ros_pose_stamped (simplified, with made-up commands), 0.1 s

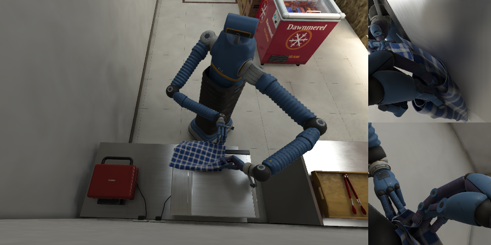R 549 463 1207, 78 62 -9, 7 6 100, 0, tips 17 53 142, 25 41 141, 7 45 143, -11 47 138. L 688 570 1243, 79 -51 -34, 61 67 42, 0, tips 15 -38 144, 23 -51 142, 1 -43 141, -10 -35 58. Camera 1007 640 2267, -30 -37 -88, -77 64 0
right_pose: {position: {x: 0.5486, y: 0.4629, z: 1.2069}, orientation: {x: 0.318, y: 0.666, z: 0.608, w: 0.292}}
right_gripper: {position: 0.0000}
right_thumb: {thumb_x: 0.0170, thumb_y: 0.0534, thumb_z: 0.1416}
right_index: {index_x: 0.0246, index_y: 0.0413, index_z: 0.1411}
right_middle: {middle_x: 0.0067, middle_y: 0.0450, middle_z: 0.1425}
right_ring: {ring_x: -0.0110, ring_y: 0.0466, ring_z: 0.1380}
left_pose: {position: {x: 0.6880, y: 0.5702, z: 1.2428}, orientation: {x: 0.405, y: 0.712, z: -0.029, w: 0.573}}
left_gripper: {position: 0.0000}
left_thumb: {thumb_x: 0.0152, thumb_y: -0.0380, thumb_z: 0.1438}
left_index: {index_x: 0.0232, index_y: -0.0506, index_z: 0.1415}
left_middle: {middle_x: 0.0013, middle_y: -0.0427, middle_z: 0.1409}
left_ring: {ring_x: -0.0095, ring_y: -0.0353, ring_z: 0.0580}

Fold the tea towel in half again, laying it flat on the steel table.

right_gripper: {position: 0.0368}
right_thumb: {thumb_x: 0.0150, thumb_y: 0.0110, thumb_z: 0.1441}
right_index: {index_x: 0.0242, index_y: 0.0724, index_z: 0.1428}
right_middle: {middle_x: 0.0067, middle_y: 0.0699, middle_z: 0.1434}
right_ring: {ring_x: -0.0105, ring_y: 0.0724, ring_z: 0.1382}
left_pose: {position: {x: 0.6880, y: 0.5700, z: 1.2429}, orientation: {x: 0.405, y: 0.712, z: -0.029, w: 0.573}}
left_thumb: {thumb_x: 0.0174, thumb_y: -0.0680, thumb_z: 0.1372}
left_index: {index_x: 0.0201, index_y: -0.0364, index_z: 0.1352}
left_middle: {middle_x: 0.0052, middle_y: -0.0308, middle_z: 0.1332}
left_ring: {ring_x: -0.0095, ring_y: -0.0354, ring_z: 0.0580}
